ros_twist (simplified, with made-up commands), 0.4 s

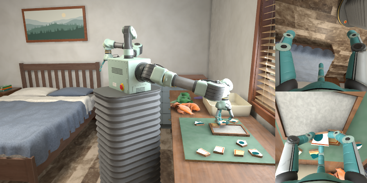R 455 -431 57, 0 0 -100, -43 90 0, 41, tips 0 -27 147, 25 14 147, -25 15 146. L 165 587 323, 0 0 -100, 0 -100 0, 142, tips 0 82 147, 71 -41 147, -71 -41 147. Base. Camera -708 -1206 584, 54 81 -23, 83 -56 -3

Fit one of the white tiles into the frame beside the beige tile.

right_twist: {linear: {x: 0.000, y: 0.000, z: -0.014}, angular: {x: -0.02, y: 0.01, z: -0.02}}
right_gripper: {position: 0.027}
right_thumb: {thumb_x: 0.000, thumb_y: 0.000, thumb_z: 0.000}
right_index: {index_x: 0.000, index_y: 0.000, index_z: 0.000}
right_middle: {middle_x: 0.000, middle_y: 0.000, middle_z: 0.000}
left_twist: {linear: {x: 0.000, y: 0.000, z: 0.000}, angular: {x: 0.00, y: 0.00, z: 0.00}}
left_gripper: {position: 0.142}
left_thumb: {thumb_x: 0.000, thumb_y: 0.000, thumb_z: 0.000}
left_index: {index_x: 0.000, index_y: 0.000, index_z: 0.000}
left_middle: {middle_x: 0.000, middle_y: 0.000, middle_z: 0.000}
cmd_vel: {linear: {x: 0.000, y: 0.000}, angular: {z: 0.000}}
